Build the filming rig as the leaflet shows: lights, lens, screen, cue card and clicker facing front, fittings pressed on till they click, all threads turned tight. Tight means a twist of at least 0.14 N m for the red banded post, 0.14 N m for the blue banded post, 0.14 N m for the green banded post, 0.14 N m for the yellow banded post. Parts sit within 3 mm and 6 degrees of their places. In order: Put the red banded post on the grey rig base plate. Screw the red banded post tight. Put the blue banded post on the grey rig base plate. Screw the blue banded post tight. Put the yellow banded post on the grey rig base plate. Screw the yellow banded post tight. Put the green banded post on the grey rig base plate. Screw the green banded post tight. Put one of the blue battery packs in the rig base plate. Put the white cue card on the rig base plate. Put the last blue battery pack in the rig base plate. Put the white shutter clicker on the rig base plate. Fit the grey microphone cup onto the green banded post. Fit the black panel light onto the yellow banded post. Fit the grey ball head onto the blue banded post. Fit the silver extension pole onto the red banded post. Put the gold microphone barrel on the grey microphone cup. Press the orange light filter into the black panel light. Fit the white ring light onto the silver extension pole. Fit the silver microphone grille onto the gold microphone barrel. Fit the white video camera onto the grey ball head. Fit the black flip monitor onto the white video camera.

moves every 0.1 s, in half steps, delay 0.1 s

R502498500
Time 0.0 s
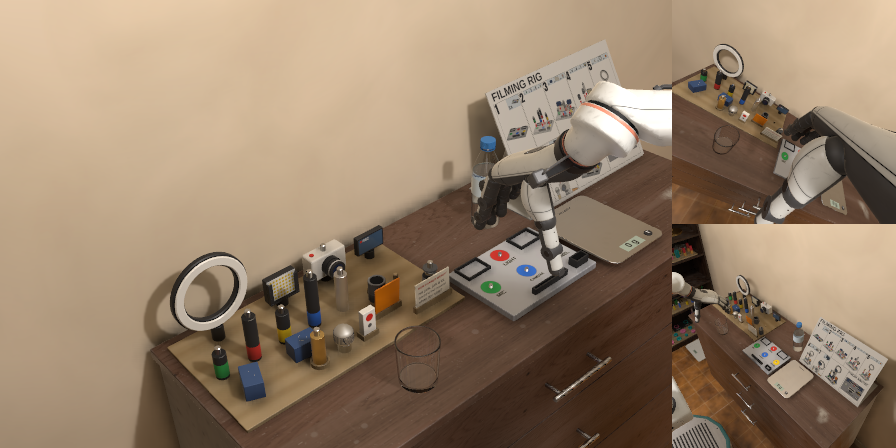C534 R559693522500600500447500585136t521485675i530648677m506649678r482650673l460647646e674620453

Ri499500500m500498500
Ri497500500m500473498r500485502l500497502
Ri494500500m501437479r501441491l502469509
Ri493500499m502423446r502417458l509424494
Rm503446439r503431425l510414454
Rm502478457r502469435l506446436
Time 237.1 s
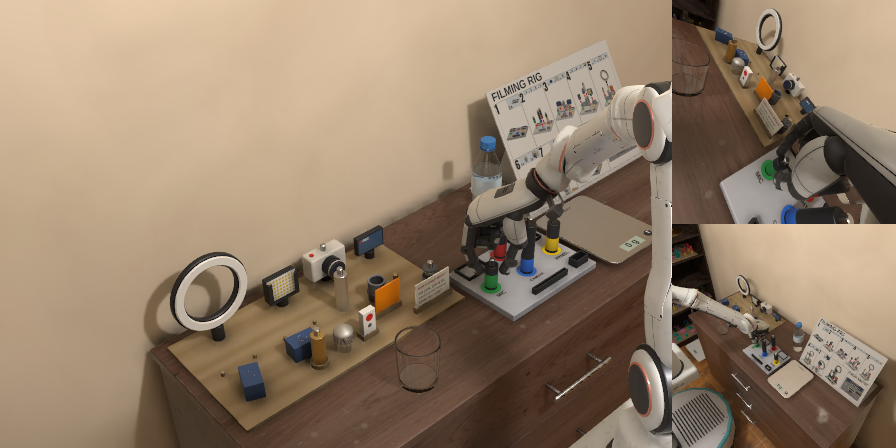C534 R560748579499600500407499537011t512543676i532589678m510563600r486558589l469557580e599625487

Rt495509499i504492499
Rt503509499i497492498
Rt507509499i494491498
Rt509505500i496494499
Ri496495499
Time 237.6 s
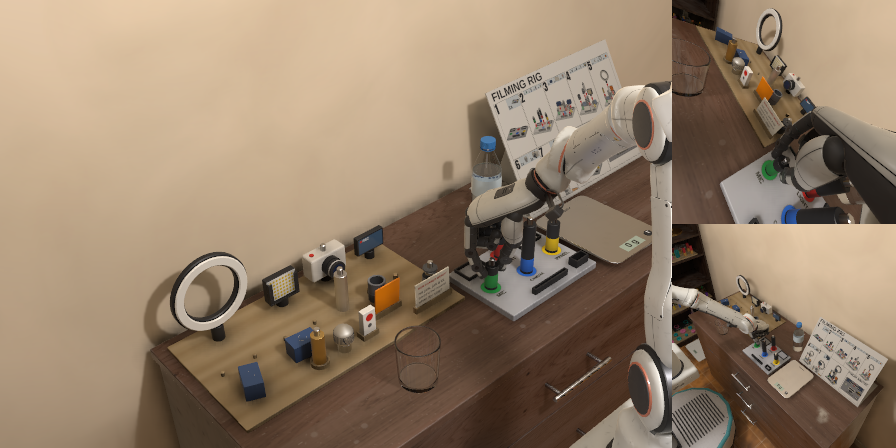C534 R560748579499600500407499537000t505553676i537580678m510563600r486558589l469557580e599625487

Rt509504499i496495498
Rt510504498i495495497
Rt511505498i494495497
Rt512505498i493495497
Rt512507498i493494497
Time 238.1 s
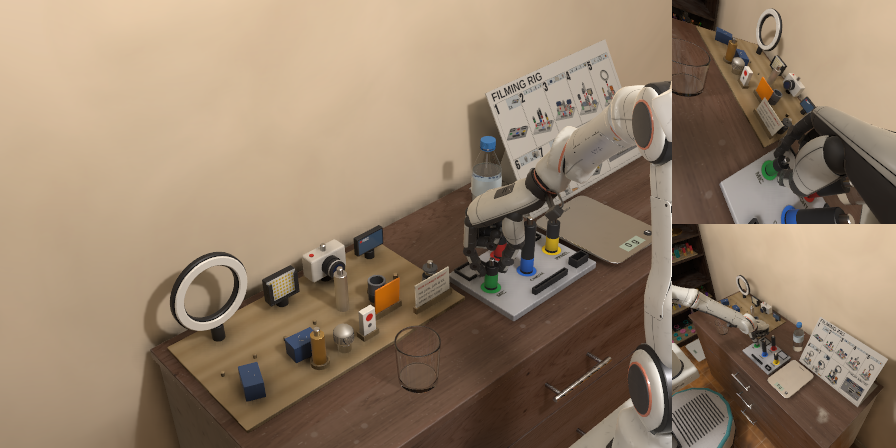C534 R560748579499600500407499537004t510548676i531584678m510563600r486558589l469557580e599625487

R502498498t512508498i494493498
Rt510509498i496492498
Rt505500500i497500500
Rt503497499i499503499
Rt502496499i500504499
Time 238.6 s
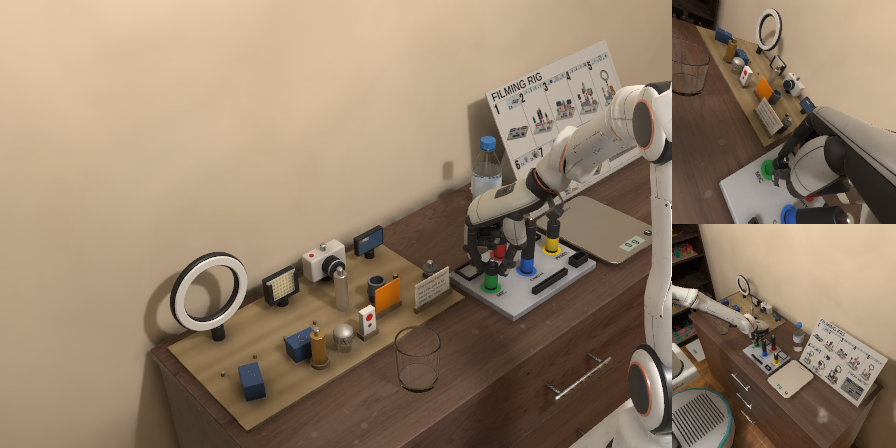C534 R560748579499600500407499537010t520544677i522588678m510563600r486558589l469557580e600625487

Rt498498499i504503499
Rt490501500i510500500
Rt484506500i514495500
Rt485508500i514492500
Rt492508500i507492500
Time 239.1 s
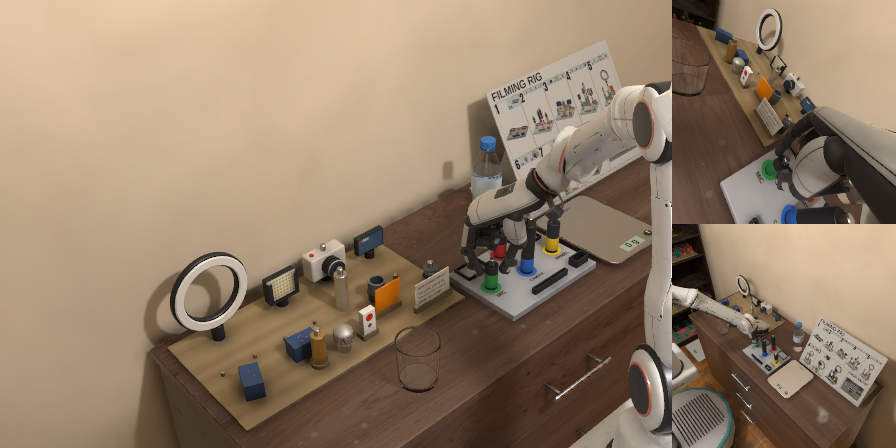C534 R560748579499600500407499537009t508545676i535588677m510563600r486558589l469557580e599625487

Rt501509500i500492499
Rt506510499i495490498
Rt507509499i495491498
Rt508505500i496494499
Ri495495498
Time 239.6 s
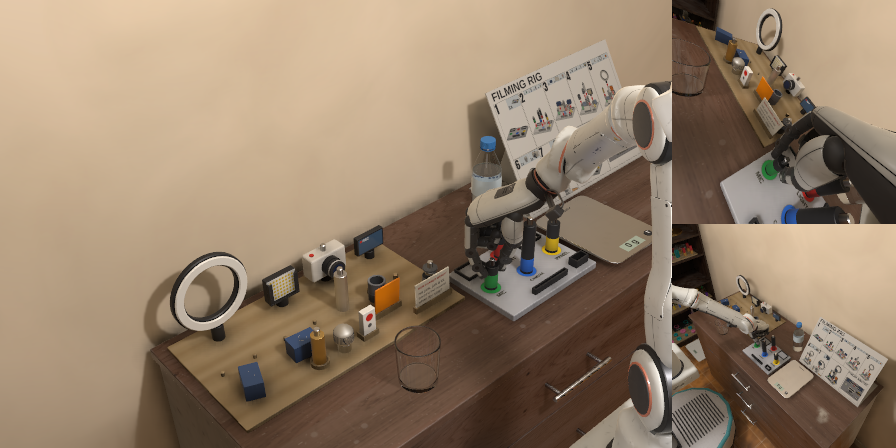C534 R560748579499600500407499537000t505553676i537580678m510563600r486558589l469557580e599625487

Rt510504499i495496498
Rt511504498i494496497
Rt512504498i493495497
Rt512506498i493494497
Rt512507498i494493498
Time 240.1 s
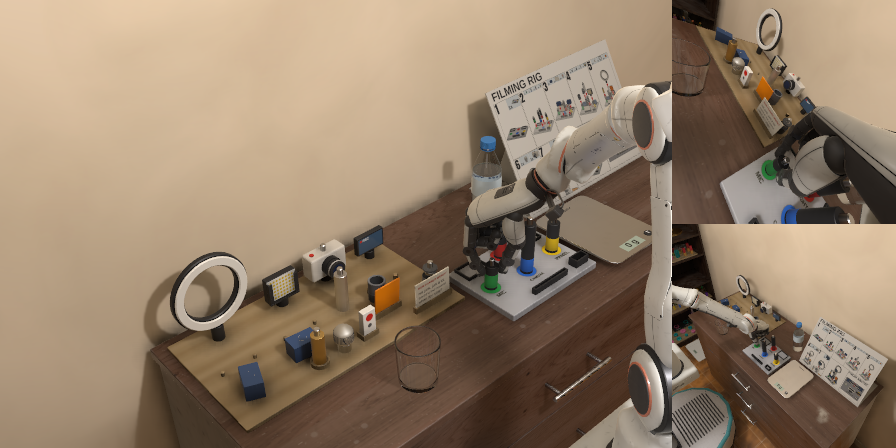C534 R560748579499600500407499537006t512547676i529585678m510563600r486558589l469557580e599625487

Rt510508497i495492497
Rt508509497
Rt503499499i498502499
Rt502496500i500504500
Rt500497500i502504500
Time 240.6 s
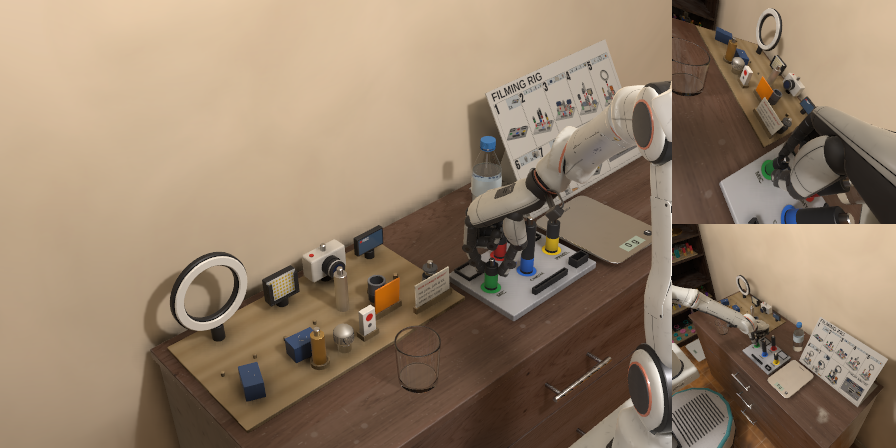C534 R560748579499600500407499537010t520544676i522588677m510563600r486558589l469557580e599625487

Rt493499500i507501500
Rt486504500i513497500
Rt484508500i515493500
Rt489509500i510492500
Rt498508499i503492499
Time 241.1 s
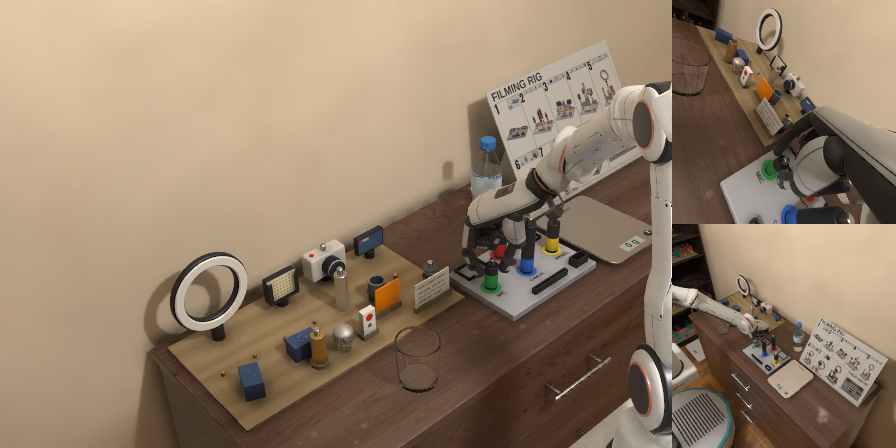C534 R560748579499600500407499537006t505547676i538586678m510563600r486558589l469557580e599625487

Rt505509499i497491498
Rt508509499i495491498
Rt507505500i495494499
Rt508505500
Rt509504499i495495498
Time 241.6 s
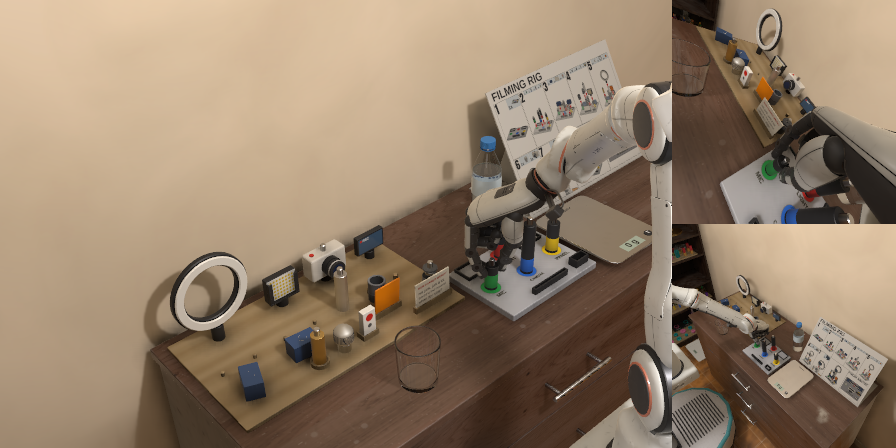C534 R560748579499600500407499537000t506552676i537581678m510563600r486558589l469557580e600625487

Rt510504498i494495497
Rt511504498i493495497
Rt512506498i493495497
Rt512507498i494494497
Rt511508498i494493498
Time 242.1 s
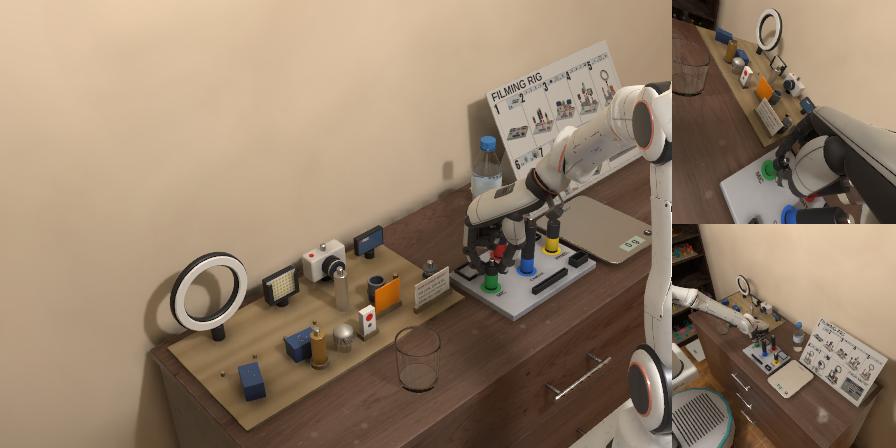C534 R560748579499600500407499537007t514547676i528586678m510563600r486558589l469557580e599625487

Rt509509498
Rt504499500i497500500
Rt502497499i499503499
Rt501496499i501504499
Rt496498500i505502500
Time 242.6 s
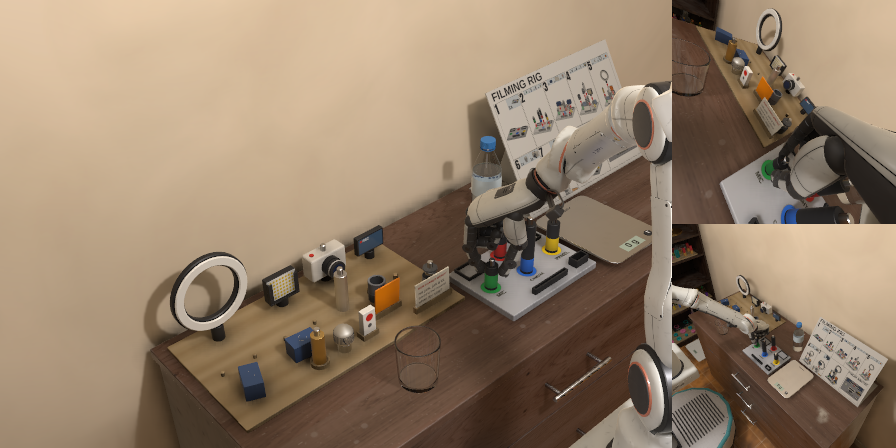C534 R560748579499600500407499537011t521543676i522589678m510563600r486558589l469557580e600625487

Rt488501500i511499500
Rt484506500i515494500
Rt486509500i513492500
Rt494509500i506492500
Rt502509500i498492499
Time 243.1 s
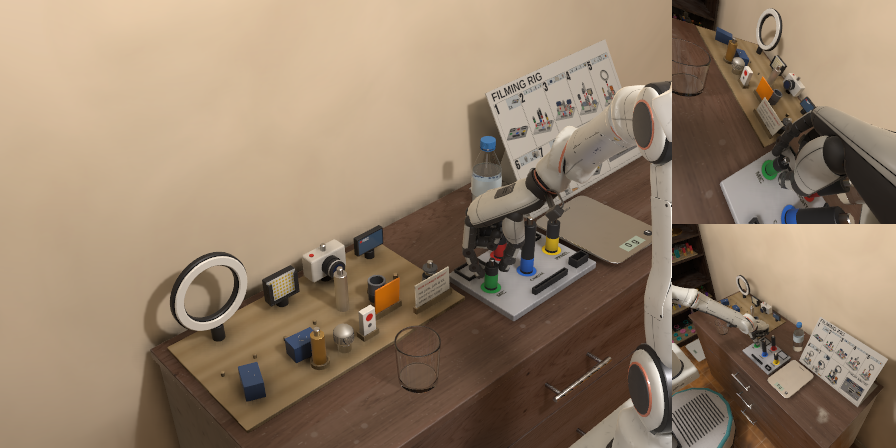C534 R560748579499600500407499537004t503548676i540584678m510563600r486558589l469557580e599625487

Rt508510499i495491498
Rt508506499i495493498
Rt508505499i496494498
Rt509504499i496495498
Rt510504499i495495498
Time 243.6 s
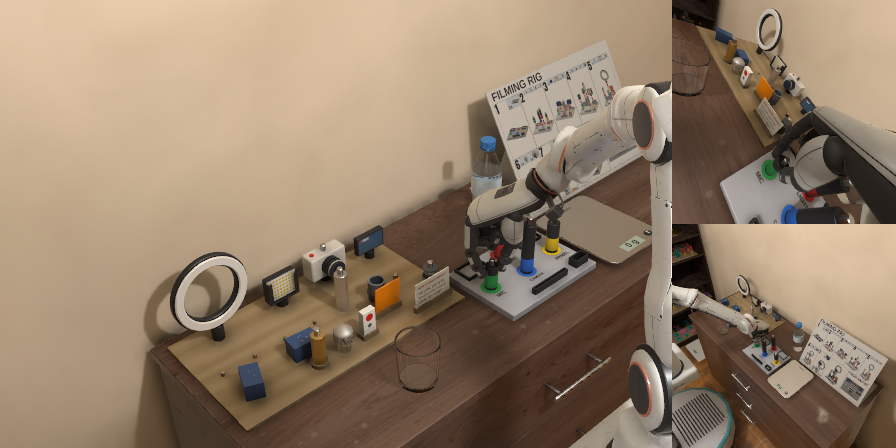C534 R560748579499600500407499537000t506552676i536581678m510563600r486558589l469557580e599625487

Rt511504498i494495497
Rt512505498i493495497
Rt512506498i493494497
Rt512508498i494493498
Ri495492498
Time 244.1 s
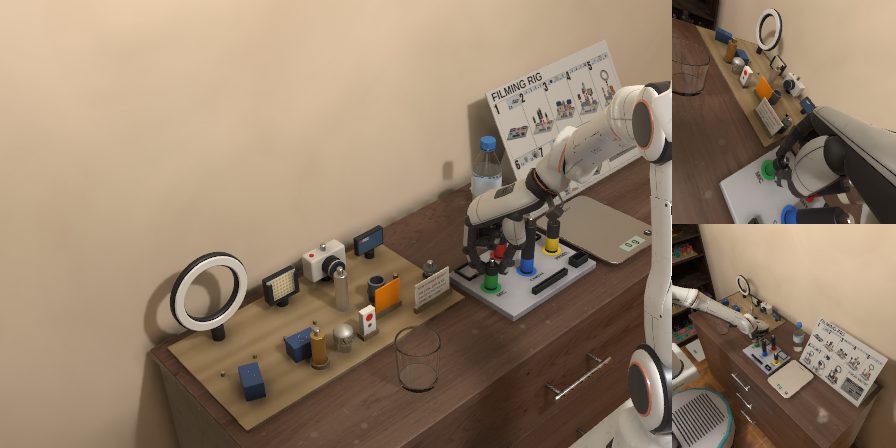C534 R560748579499600500407499537007t515546676i527586678m510563600r486558589l469557580e599625487

Rt505500500i496500500
Rt503498499i498502499
Rt502496499i500504499
R500500498t499497499i503503499
Rt491500500i509500500
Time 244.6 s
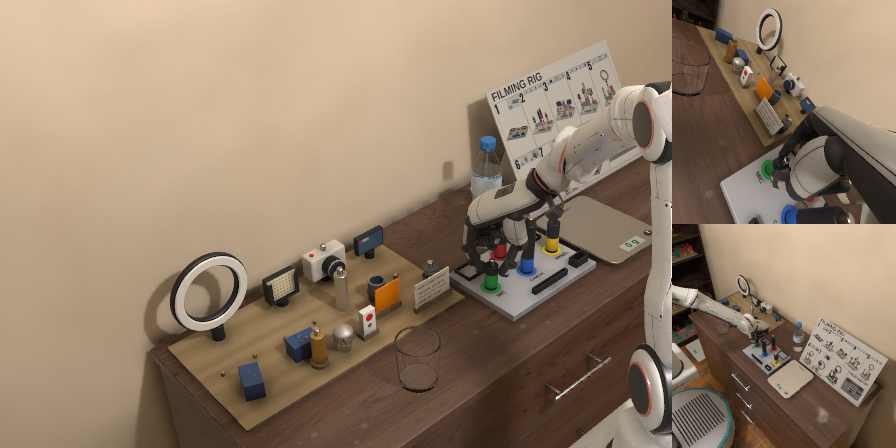C534 R560748579499600500407499537013t521542676i522590677m510563600r486558589l469557580e600625487

Rt485505500i514496500
Rt484509500i514492500
Rt491509500i509492500
Rt499509500i501492500
Rt506509499i496491498
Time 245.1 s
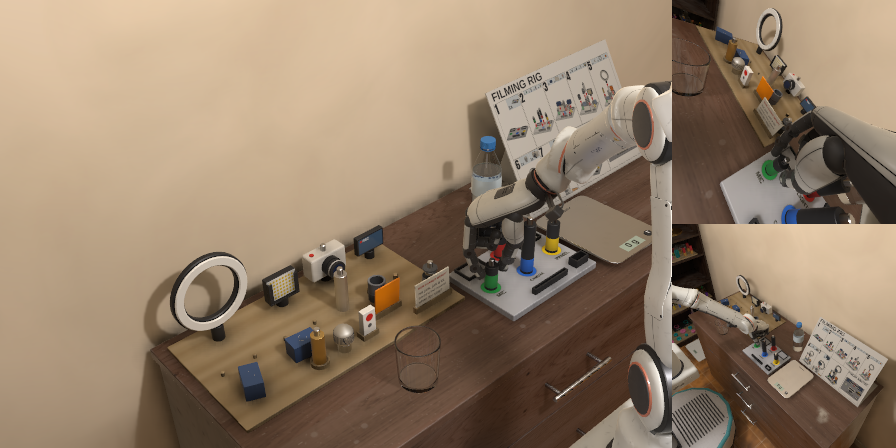C534 R560748579499600500407499537001t503550676i540583678m510563600r486558589l469557580e599625487

Rt508509499i495491498
Rt508505500i496494498
Rt508504500i496495498
Rt509504499i495495498
Rt511504498i494496497
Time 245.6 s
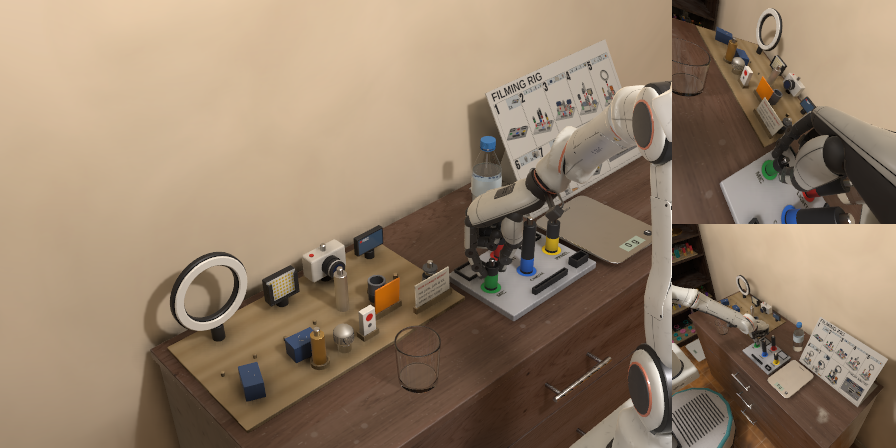C534 R560748579499600500407499537000t506552677i536581678m510563600r486558589l469557580e599625487

Rt512504498i493495497
Rt513505498i493495497
Rt512507498i493493498
Rt511508498i495492498
Ri497492497
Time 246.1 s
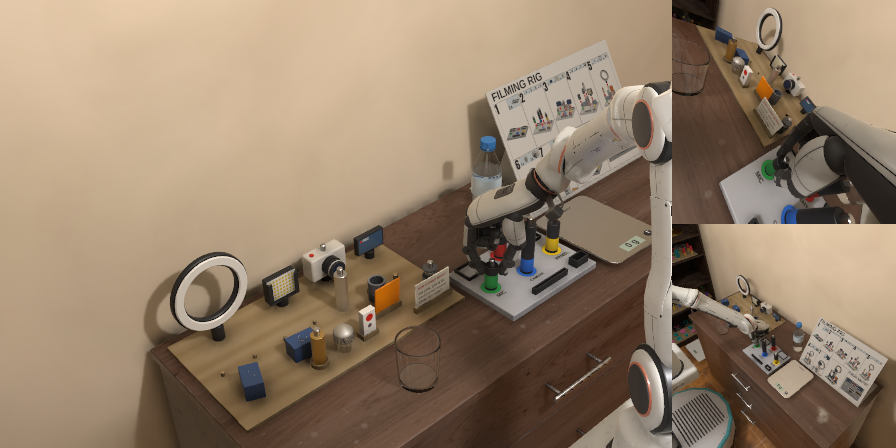C534 R560748579499600500407499537008t517546677i525587678m510563600r486558589l469557580e599626487

Rt504499499i498501499
Rt502496499i499504499
Rt501497500i501504500
Rt495499500i506502500
Rt487503500i512498500
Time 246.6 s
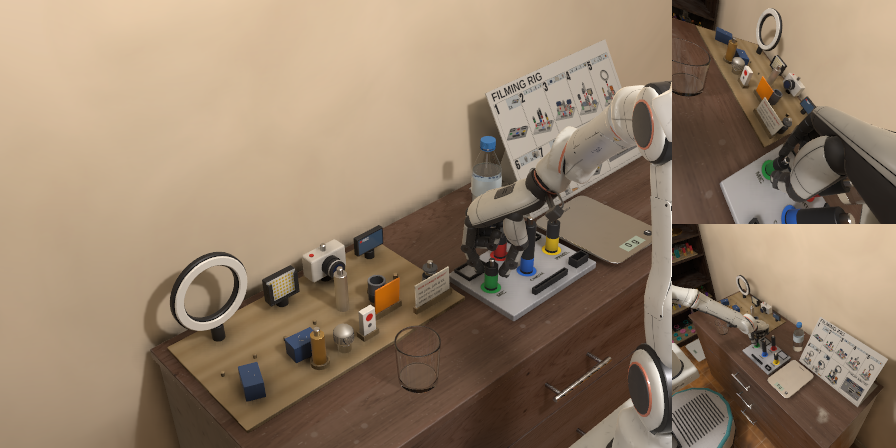C534 R560748579499600500407499537014t521542676i523591677m510563600r486558589l469557580e599625487

Rt484507500i515493500
Rt487509500i511492500
Rt496509500i504492500
Rt503509499i497491498
Rt508509499i495491498
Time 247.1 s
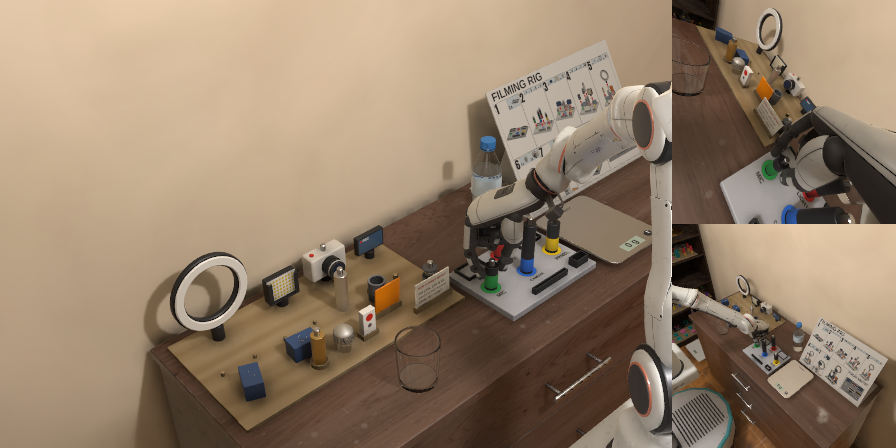C534 R560748579499600500407499537000t504552676i539581678m510563600r486558589l469557580e599625487

Rt508505499
Ri496494498
Rt509504499i496495498
Rt510504499i494496498
Rt511504499i493496498
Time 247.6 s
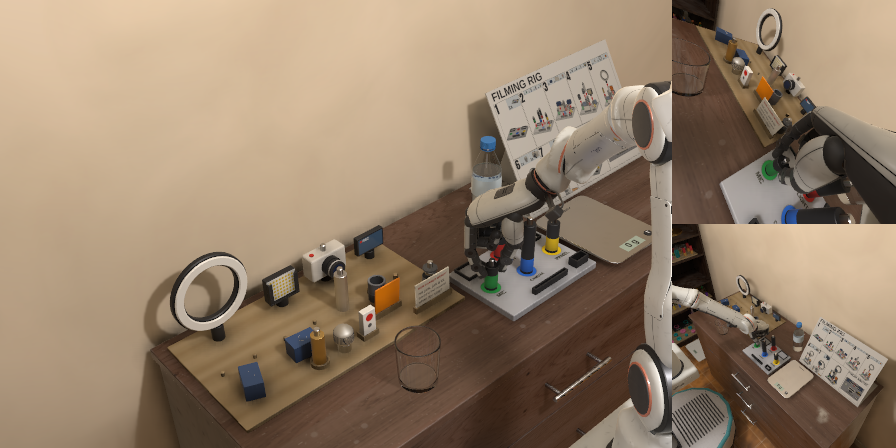C534 R560748579499600500407499537000t507551676i535582678m510563600r486558589l469557580e599625487

Rt512505498i493495497
Rt512507498i493494497
Rt511508497i494493497
Rt510509497
Rt505500500i497500500
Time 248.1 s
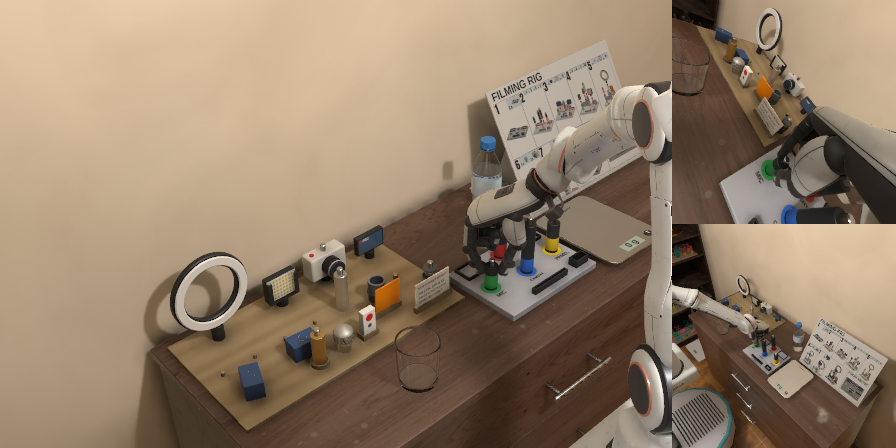C534 R560748579499600500407499537008t518545676i524587678m510563600r486558589l469557580e599626487

Rt503497500i499503500
Rt502496500i500504500
Rt498498499i504503499
Rt490501500i510500500
Rt484506500i514495500
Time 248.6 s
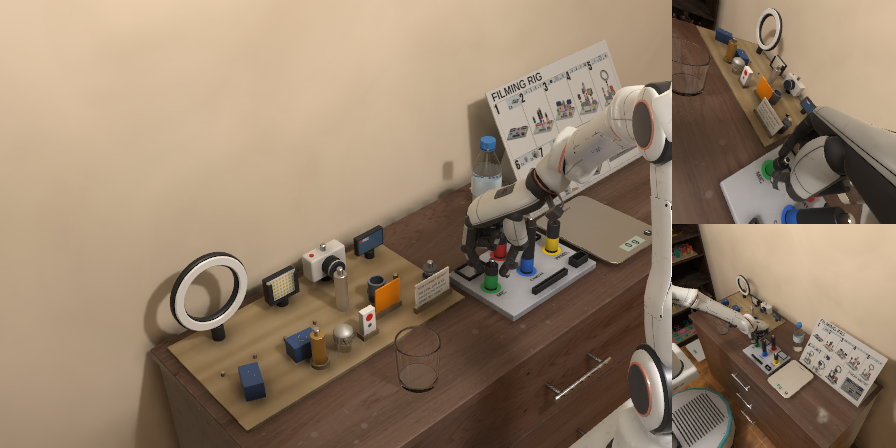C534 R560748579499600500407499537014t519542676i525591677m510563600r486558589l469557580e599625487

Rt485509500i514492500
Rt492509500i507492500
Rt501509499i500492499
Rt506509499i495491498
Rt508508499i495491498
